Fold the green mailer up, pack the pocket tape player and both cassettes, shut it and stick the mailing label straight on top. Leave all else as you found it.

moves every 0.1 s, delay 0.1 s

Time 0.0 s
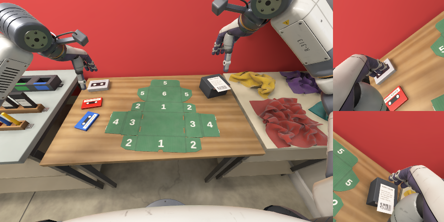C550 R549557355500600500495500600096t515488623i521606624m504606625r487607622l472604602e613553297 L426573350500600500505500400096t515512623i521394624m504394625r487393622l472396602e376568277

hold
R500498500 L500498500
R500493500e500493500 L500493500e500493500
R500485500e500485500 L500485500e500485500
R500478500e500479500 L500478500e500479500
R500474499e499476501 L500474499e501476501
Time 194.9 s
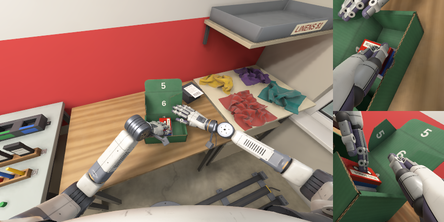C550 R524646346453581534434442548029t556604574i527644597m505653602r483645597l460623585e616606259 L488646320492599487451484414030t556396575i527356597m504346600r482355597l460377585e424629257

Rr496500499
Lm500520518
Rr496500499
Lm500520518
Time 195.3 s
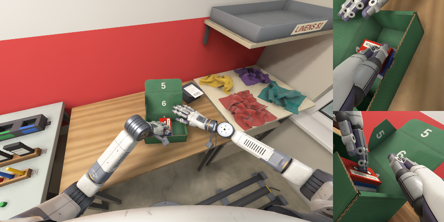C550 R524646346453581535434442547029t556604574i527644597m505653602r483645598l460623585e616606259 L488646320492599487451485414030t556396575i527356597m504346601r482355597l460377585e424629257

hold
Rr496501497
R504501492 Lm500520518
R508500478498501499500r496502496
R510499472497502498500r496502496e520481487
R507497475496502497500r498502496e515487486
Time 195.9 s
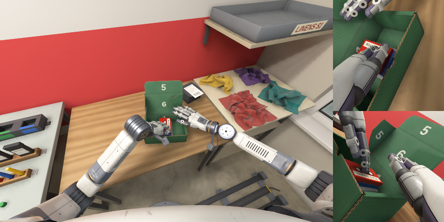C550 R525645342453582534434442548029t556604574i527644597m505653602r481644599l460623585e619604257 L488646320492599487451485414030t556396575i527356597m504346602r482355597l460377585e424629256

R505496479495502495500r501502497
R505495479495502494500r503503497 Lm501520518
R506494474493504492500
R508492471492505491500
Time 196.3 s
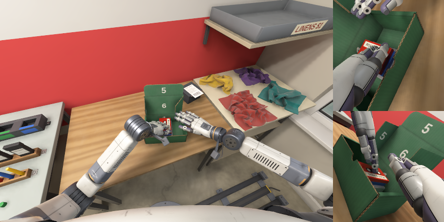C550 R528644332459586531432449553029t556604574i527644597m504653602r481644599l460623585e623602249 L488646320492599487451485414030t556396575i527356597m504347602r482355597l460377585e424629256

R506495480495504493500r501502497
R503498493
Lm500519516
Rr500502498 Lm500519516
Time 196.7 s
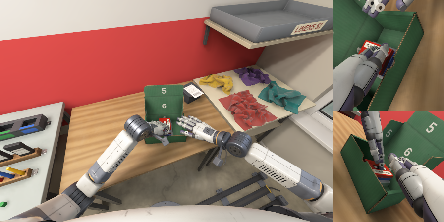C550 R531641323469591527431459559029t556604574i527644597m504653602r483645598l460623585e623604241 L488645320492599487451485414029t556396575i527356597m504348603r482355597l460377585e424629257

Rr499501498
Rr499502498 Lm500517515
Rr499500500 Lm501517514
R499501502r500499501
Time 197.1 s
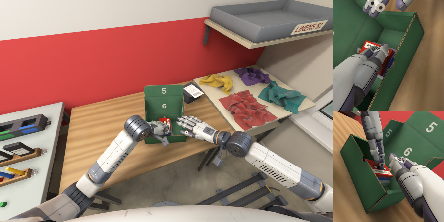C550 R531641323469591527431459559029t556604574i527644597m504653602r482646596l460623585e623604241 L488645320493599487451485414029t556396575i527356597m504348604r482355597l460377585e424629256

Lm501516514
Rr501499500
Rr501500500 Lm500516514
Lm500516514
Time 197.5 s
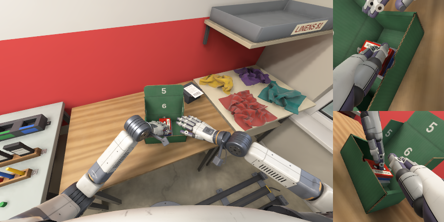C550 R531641323469591527431459559029t556604574i527644597m504653602r482645598l460623585e623604241 L488646320492599487451485414029t556396575i527356597m505348603r482355597l460377585e424629256

Lm500515514
R493491498501502502500 L499505500
R481474493504506505500 L499496504
R472460490507510507500 L499483503m500514513
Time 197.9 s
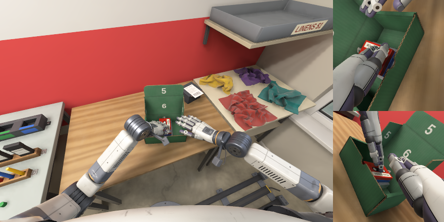C550 R529639323468590529433457560029t556604574i527644597m504653602r483645598l460623585e622605240 L488645320492599487451484414028t556396575i527356597m505349605r482355597l460377585e424629256

R469455490508512507500 L498470496495500502500m500514511
R467456496507513506500 L488468490499503499500m500505503e484489515
R463459506505512504500 L471480488504509496500m500489490e457488494
R459463515504511503500 L455496489506513493500m500486488e441490470
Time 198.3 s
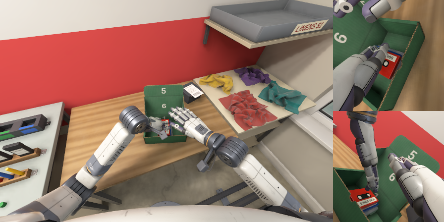C550 R515621320465583543448445566029t556604574i527644597m504653602r483645598l460623585e604621231 L484634318491599485449483416022t556396575i527356597m505362616r482355597l460377585e423627263

R458468521502510501500 L449505490508514491500
R458472523501510500500e431518541 L448508490509514491500m500494494
R458473525500509500500e446504554 L449508490509514491500
R462477527500508500500e466493559 L450508493509514492500
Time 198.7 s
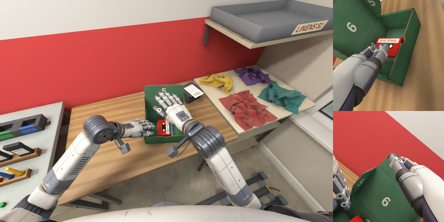C550 R499607329471582549459443571029t556604574i527644597m504653602r483645598l460623585e574634243 L465636314502600498431500427029t556396575i527356597m505348604r482355597l460377585e399622246

R469483532500507500500e481486557 L451509498508515492500
R479494534501505500500e496484548 L455510508506516493500
R489503535e512482541 L459511519505517495500e487487500
R497508528e518485528 L466512530503518497500e502500520
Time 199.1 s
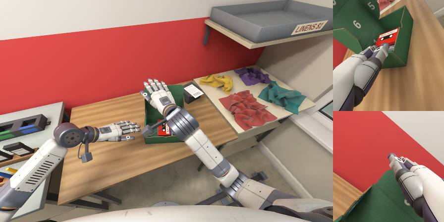C550 R487602342476582552465442574029t556604574i527644597m504653602r483645598l460623585e564629266 L446639316513599507418514445029t556396575i527356597m505347603r482355597l460377585e381609230

R501505515 L471512538501519499500e508504538
R501502504 L475512544500520500500
L477512545500520500500
L484513548500519500500
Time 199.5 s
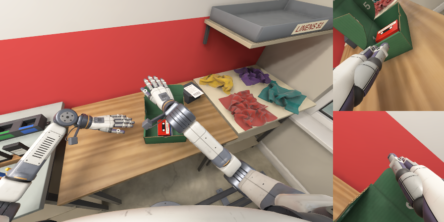C550 R487604348476582552465442574029t556604574i527644597m504653602r483645598l460623585e568626273 L434644331517599504406517469029t556396575i527356597m505347603r482355597l460377585e383609244

L495514551500516501500
L508514552500514502500
L519513550500511503500
L526513545500508503500
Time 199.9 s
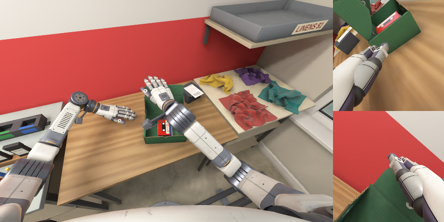C550 R487604348476582552465442574029t556604574i527644597m504653602r483645598l460623585e569626273 L433650352517599500402517491029t556396575i527356597m505347603r482355597l460377585e395607270

L530514541501507502500
L533513529501505502500
L537511512
L533508497500501501500
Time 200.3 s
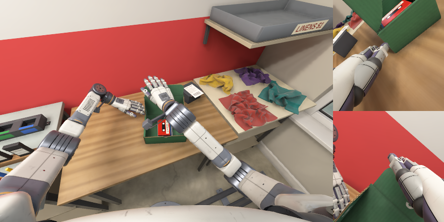C550 R487604348475582552465442574029t556604574i527644597m504653602r483645598l460623585e568626273 L446655366514599499401514500029t556396575i527356597m505347603r482355597l460377585e412600290

L524505487
L513503487
L505502492
hold
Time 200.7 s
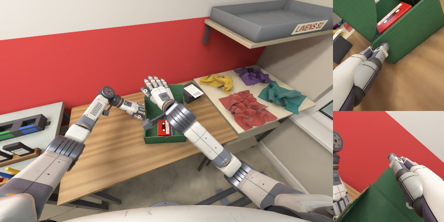C550 R487604348475582552465442574029t556604574i527644597m504653602r483645598l460623585e569626273 L455657362513599499401513501029t556396575i527356597m505347603r482355597l460377585e415605288

R500500500
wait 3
R500500499
R500499499 Li501500500
hold
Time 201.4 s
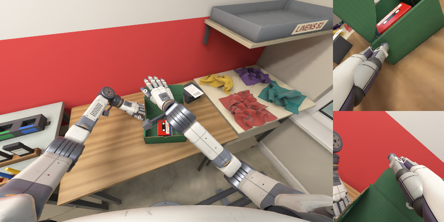C550 R487603348475582552465442574029t556604574i527644597m504653602r483645598l460623585e569626273 L455657362513599499401513501029t556396575i526356597m505347603r482355597l460377585e414605287

hold
hold
R500507501
R500513501500501500500
R501512495
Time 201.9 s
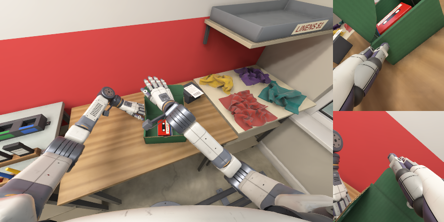C550 R487605348475582552466442574029t556604574i527644597m504653602r483645598l460623585e569626273 L455657362513599499401513501029t556396575i527356597m505347603r482355597l460377585e414605287

R501505487
R501502482
R501502482 Li501501500
R501505483
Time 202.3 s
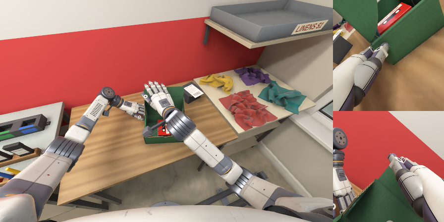C550 R487607343476581553466442574029t556604574i527644597m504653602r483645598l460624584e569628268 L455657362514599499401514501029t556396575i527356597m505347603r482355597l460377585e414605287

R500507484501500501500l500499501
R500512483503500502500i500501499 Li500501502
R500517484505500503500i500501499 Li500500501
R499523486505500503500i499501499r499500500l500497504e512506470 Li500499500
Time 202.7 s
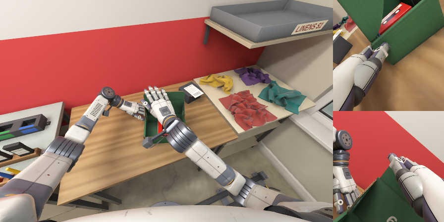C550 R488610336474579556467438572030t556604574i527645595m504653602r483646597l460626581e571631261 L455657362514599499401514501029t556396575i527357597m505347603r482355597l460377585e414605287

R499528490505500503500i499499501r499499501 Li500499499
R499533494502500502500l500496505
R499537497499500501500i499498501r499496504l500493508 Li500499499
R499539498m500497503r500496505
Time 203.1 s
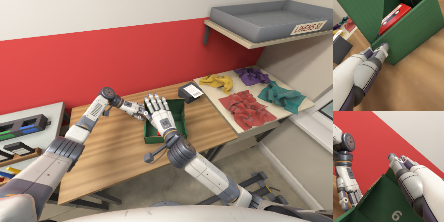C550 R487617332472572564469430565031t556604574i527646594m504655600r482647594l460627579e575633249 L455657363513599499401513501029t556396575i526357597m505347603r482355597l460377585e414605288

R499531497i500497502m500499501r500497504l500494507 Li501499499
R500527497i500499502r500500501 Li501500500
R500524498r500501499l500496505 Li500501500
R500517500l500495506
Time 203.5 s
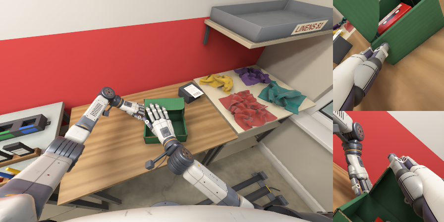C550 R487629330472572563469431566029t556604574i526643597m504653602r482645597l460623584e575634241 L455657362513599499401513501029t556396575i526356597m505347603r482355597l460377585e414605288

R500506501r500501499l500494507 Li501500499
R500488499r500499501l500495505e503499509 Li501499500
R501472496l500496504e502498515
R501463492496501499500l501497503e496499517
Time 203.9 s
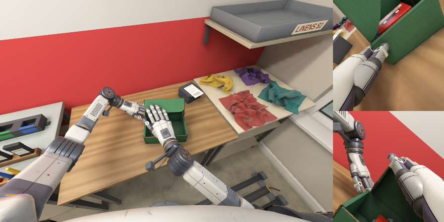C550 R487628329472573562469431566029t556604574i526643597m504653602r482646597l460619589e576634239 L455657362513599499401513501030t556396575i527356596m505347603r482355597l460377585e414605287

R501464488493503498500e487501517 Li500500499
R501469483489505496500l501499501
R502476480485506495500l500503497e471502520 Li500499498
R502478477483506494500l500505495e467499527 Li500499498
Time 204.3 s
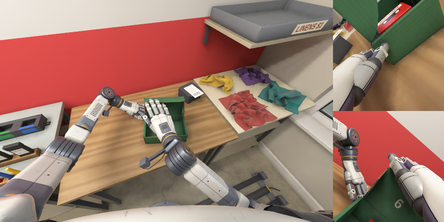C550 R488614323477581555471441575029t556604574i526643597m504653602r482645597l461617591e571634246 L455657362513599499401513501029t556396575i526358598m505347603r482355597l460377585e414605287

R502480479484506493500l499505495e462498525
R501488486490504495500e471498513
Re487499504
hold
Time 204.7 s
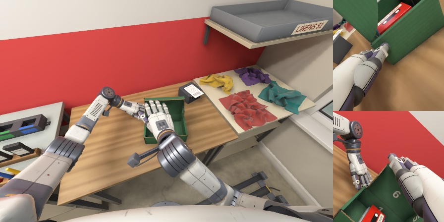C550 R489608315486590541472457586029t556604574i526643597m504653602r482645597l460623586e558634254 L455657362513599499401514501028t556396575i526359600m505347603r482355597l460377585e414605287

hold
hold
R500500500
hold
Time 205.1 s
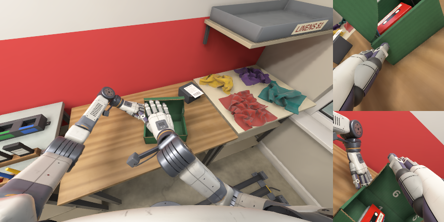C550 R489608315487590541472457586029t556604574i526643597m504653602r482645597l460623586e557634254 L455657362513599499401513501028t556396575i526359600m505347603r482355597l460377585e414605287

Rt510492505i500496505m500498503r500498502
Rt522467520i500489511m501487511r501479516l501492507
Rt514437538i498474521m501475518r504427519l506457519
Rt481414545i498472520m502461519r507401485l516424500
Rt443413531m501466512r507420456l517428471
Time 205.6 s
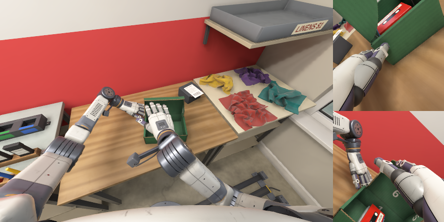C550 R489608315487590541472457586045t575576592i526632609m505641613r483619615l462611596e557634254 L455657362513599499401513501028t556396575i526359600m505347603r482355597l460377585e414605287

Rt447442514i499486507r504464453l507457460
Rt464469500i499492504l506489470
Rt488488497l504499491
Rt494495498r500501495l502500495
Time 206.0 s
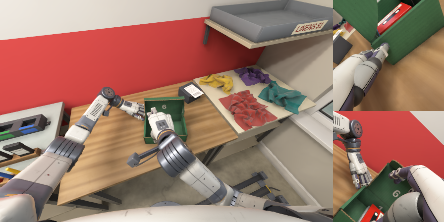C550 R489608315487590541472457586096t521493625i524608623m506607625r490540571l477539565e557634254 L455657362513599499401513501028t556396575i526359600m505347603r482355597l460377585e414605287

Rm500499500r500501496
hold
L501500502500501500500
L502500503
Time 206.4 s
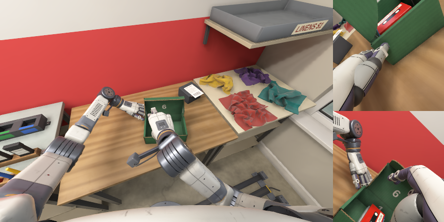C550 R489608315487590541472457586096t516488623i523604625m506606625r490540566l479539560e557634254 L455657362513599499401513501028t556396575i526359600m505347603r482355597l460377585e414605287

L502500502500501500500
hold
hold
hold
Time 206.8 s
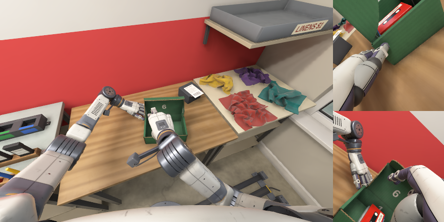C550 R489608315487590541472457586096t515488623i523604625m506606625r490540566l479539560e557634254 L456657363513599499401513502028t556396575i526359600m505347603r482355597l460377585e415604288

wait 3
Re504498507
Re515492524
Re524486539
Re526480545 L500500501
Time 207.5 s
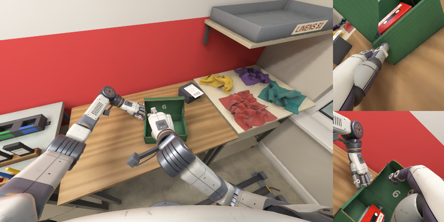C550 R489608315487590541472457586096t515488623i523604625m506606625r490540566l479539560e560633258 L456657363513599499401514502028t556396575i526359600m505347603r482355597l460377585e415604289

Re524477545
Re522473543
Re519471541
Re516468539
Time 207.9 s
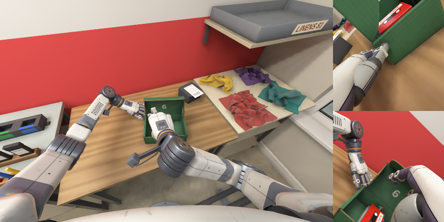C550 R489608315487590541473457586096t515488623i523604625m506606625r490540566l479539560e570624276 L456657363513599499401513502028t556396575i526359600m505347603r482355597l460377585e415604289

Re514466538
R500500500499500500500e511464536
Re508463533
Re506462531
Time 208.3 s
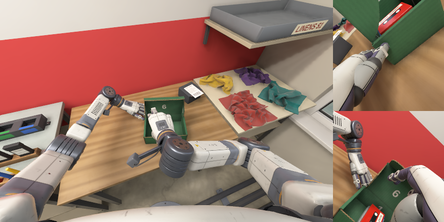C550 R489608315487590541473457586096t515488623i523604625m506606625r490540566l479539560e576610292 L456657363513599499401513502028t556396575i526359600m505347603r482355597l460377585e415604289

Re504460529
Re502459527
Re500457525
Re497456523
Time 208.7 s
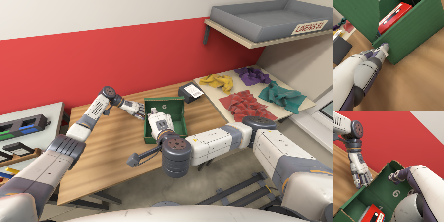C550 R489608315487590541473457586096t515488623i523604625m506606625r490540566l479539560e578594304 L456657363513599499401513502028t556396575i526359600m505347603r482355597l460377585e415604289

Re495454521
Re492454518
Re490453516
R499492504498500499500t500516502i500490501m500490501e490449513
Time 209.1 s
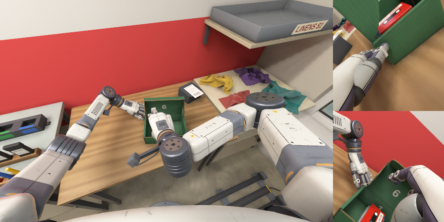C550 R489608315487590541473457586096t515488623i523604625m506606625r490540566l479539560e576575313 L456657363513599499401513502028t556396575i526359600m505347603r482355597l460377585e415604289

R498474514493502498500t500518502i500488501m500487501e498450508
R496459523488504498500t500517501i500489500m500488500e508458503
R495457529485504498500t500511500i501491499m500489499e511467500
R495466533483504497500t500505500i501490500m500489500
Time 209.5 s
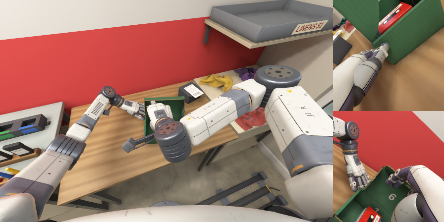C550 R488599320489594533475465590074t515504625i523593626m506595626r490540566l479539560e575556316 L456657363513599499401513502028t556396575i526359600m505347603r482355597l460377585e415604289

R495478535482505497500t500508500i500498500m500497500
R494486536482505497500t499502500i500498500m500498500
R494492536482505497500t500507500i499497500m500497500
R494495536482505497500t501518498i499489500m500489499r500500497l500500498
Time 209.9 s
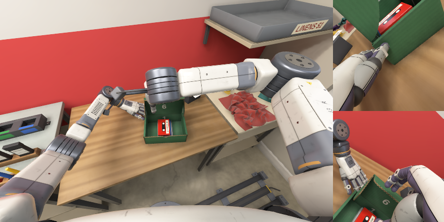C550 R486589333495599509480490597060t515512624i524587626m506587625r490540566l479539560e577549316 L456656363513599499401513502028t556396575i526359600m505347603r482355597l460377585e415604289

R495498536482506497500t500501500i500499500m500499500r500499500l500501500e484495503
R495502537483506497500t500493500i501501500m501500500r500500501
R495506537483505497500l500500501
R495509537483505497500i500501500
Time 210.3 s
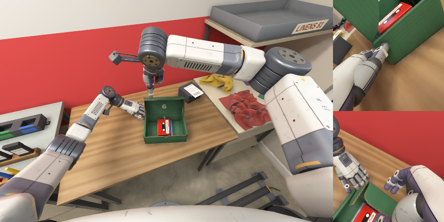C550 R484587347499599483488516598050t515517624i523582626m506583625r490540566l479539559e570547318 L456656363513599499401513502028t556396575i526359600m505347603r482355597l460377585e415604289

R495511537483506497500
R496514531485505497500m499500500
R498520518491503498500
R500523504
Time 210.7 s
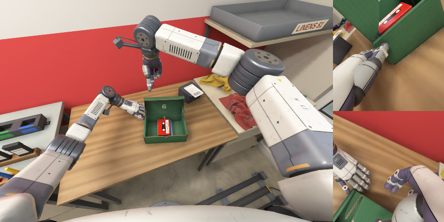C550 R482591360501591460496540591057t515511624i524583626m507583625r490540566l478539560e556549319 L456656363513599499401513502028t556396575i526359600m505347603r482355597l460377585e415604288

R501523493
R502520487
R501517482e511507500
R501516480
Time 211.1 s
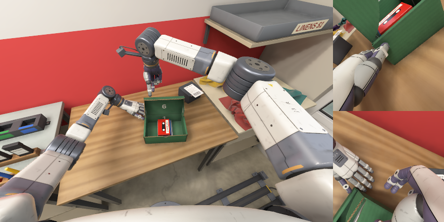C550 R482600359501590457497543590058t515510624i523583626m506583625r490540566l478539560e556554319 L456656363513599499401513502028t556396575i526359600m505347603r482355597l460377585e415604289

R501516480
R501519481501500500500t500501500
R500520482
R500520483503500500500
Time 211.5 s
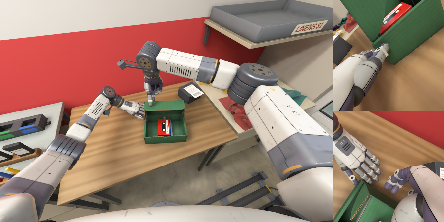C550 R482608351501591458497542591058t515509624i523583626m506583625r490540566l478539560e561558318 L456657363513599499401514502028t556396575i526359600m505347603r482355597l460377585e415604289

R501521482507500500500t500502500
R501520483511500500500
R501519484513500501500t501504500e511513497
R501518486515500501500
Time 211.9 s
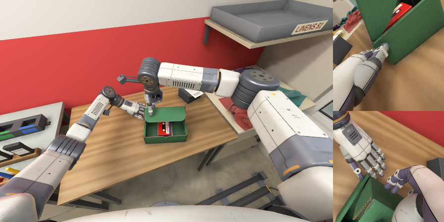C550 R483616344501594466497534594060t514508624i523583626m506583625r490540566l478539560e565562318 L456657363513599499401514502028t556396575i526359600m505347603r482355597l460377585e415604289

R501518488516500500500
R501519489516500500500t501506501
R501522491515500501500t502507501
R501520493512500501500t501505501 Li501498497
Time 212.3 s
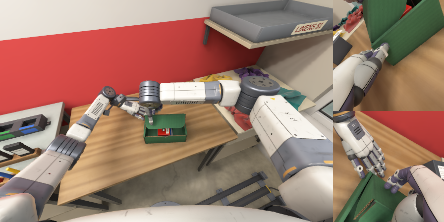C550 R483623339500599487496513599060t515508624i523583626m506583625r490540566l478539560e567567317 L456657363513599499401513502028t556396575i526359600m505347603r482355597l460377585e415604289

R500513497507501500500t501508500i500497500m500497500r500500499
R500506500t500510500m500495500r500500497l501500498
Rt500510499 Li501497496
Rt501510499
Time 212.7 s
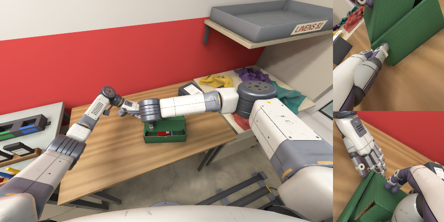C550 R483627338500600499497501600060t514507625i524582626m506583625r490540566l479539559e567570316 L456657363513599499401513502028t556396575i526359600m505347603r482355597l460377585e415604289

Rr500501498l500501499
R500503501499500500500l500501499
hold
Rt501507500l500500499
